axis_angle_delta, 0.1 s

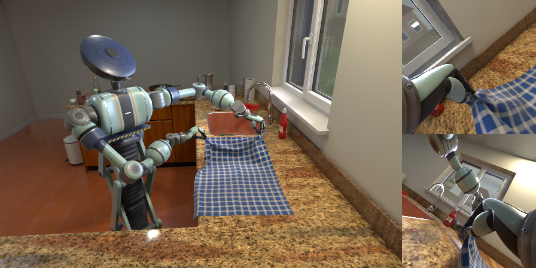R 276 399 150, 31 74 -59, 22 55 81, 0, tips 15 39 126, 20 52 126, 8 51 127, -12 47 121. L 520 648 158, 21 12 -97, -82 -51 -25, 0, tips 14 -41 125, 23 -51 126, 4 -49 126, -13 -47 122. Camera 1242 -621 771, -64 66 -39, 73 68 -3

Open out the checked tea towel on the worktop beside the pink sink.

right position: -1.9 1.5 -2.9; rotation: 0.55 -0.10 0.83 3.0; thumb: 0.4 3.8 -1.9; index: -0.1 -2.0 -0.9; middle: -0.3 -1.2 -0.7; ring: 0.0 0.0 0.0
left position: -1.9 1.7 -3.0; rotation: -0.37 0.82 0.45 2.8; gripper: 0.0; thumb: 0.5 -3.5 -1.8; index: -0.5 2.3 -1.1; middle: 0.1 0.9 -0.5; ring: 0.0 -0.1 0.0
